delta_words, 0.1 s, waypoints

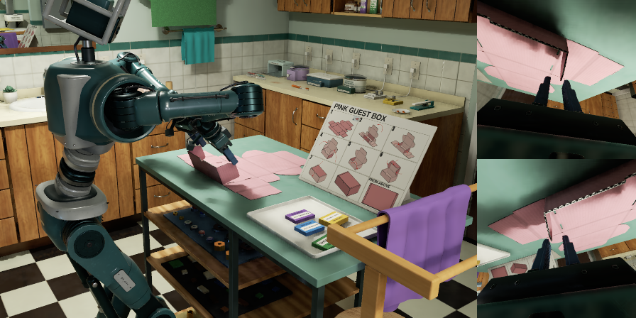R -20 550 1626, 51 81 29, -43 -5 90, 24. L -141 547 1813, 46 83 32, -64 5 77, 24. Base. Camera 641, 0 32 95, 100 0 0

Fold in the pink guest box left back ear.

R right 41 up 31 away 55 tipnear 6 ccw 3 tipleft 8 close 24 L right 31 up 28 away 67 tipnear 8 cw 3 tipleft 14 close 24 B500500500
